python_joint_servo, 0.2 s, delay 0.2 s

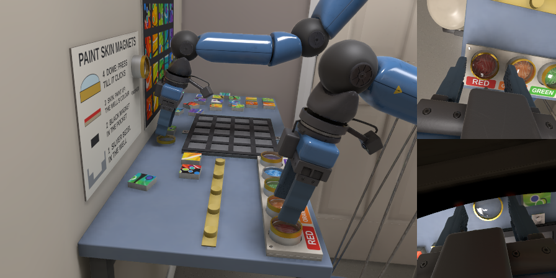R joints -6 30 61 -3 -77 12, 666 -167 43, 25 -3 -97, -10 -99 1, 63. L joints 9 -9 118 4 -95 -14, 425 255 70, 25 -2 -97, -10 -99 0, 59. Torso joints 745. Base. Camera 568 732 362, -3 -93 -36, -100 1 4
right.servo_j([-0.105, 0.529, 1.066, -0.058, -1.351, 0.211])
right.gripper.move(0.063)
left.servo_j([0.154, -0.153, 2.053, 0.062, -1.658, -0.243])
left.gripper.move(0.059)
torso.move(0.745)
base.move(0.000, 0.000, 0.000)

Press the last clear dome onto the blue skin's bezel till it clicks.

right.servo_j([-0.106, 0.528, 1.050, -0.059, -1.332, 0.214])
